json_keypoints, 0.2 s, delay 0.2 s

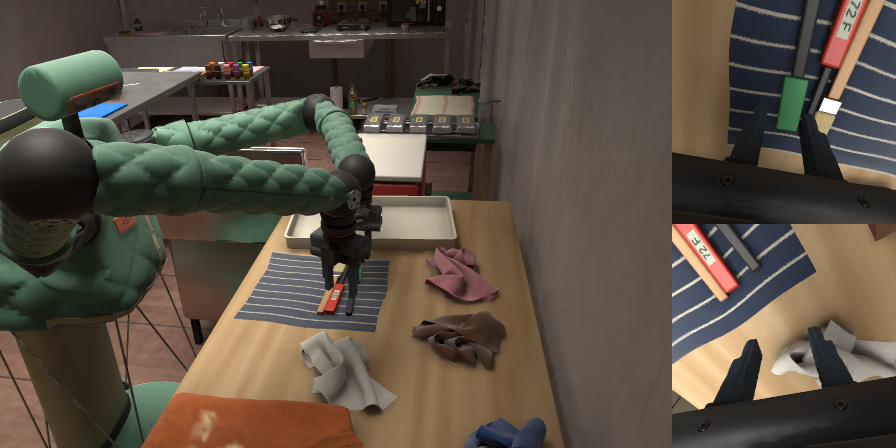R 696 -240 124, -1 0 -100, 90 -45 -1, 46. L 719 -20 76, 1 0 -100, -99 10 -1, 32. Base. Camera 799 -1165 746, -10 88 -46, 99 9 -4
{"right": {"points": [697.3, -239.7, 243.7, 666.7, -225.0, 124.0, 725.8, -254.4, 123.5]}, "left": {"points": [718.6, -19.1, 195.5, 693.5, -16.9, 75.3, 745.2, -22.2, 75.7]}, "base": [0.0, 0.0, 0.000]}

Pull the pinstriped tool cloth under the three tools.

{"right": {"points": [737.1, -176.3, 191.6, 710.8, -171.7, 71.7, 762.8, -181.6, 71.6]}, "left": {"points": [758.0, 18.1, 180.2, 732.1, 21.1, 60.3, 783.7, 15.9, 60.2]}}
